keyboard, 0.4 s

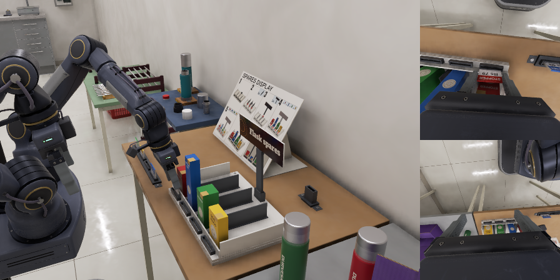R -299 374 647, 19 98 9, -40 0 92, 110. L -130 592 963, 22 98 1, -40 8 92, 55. Base. Camera 667, -1 43 90, 100 3 0

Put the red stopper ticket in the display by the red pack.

L> f1 x3
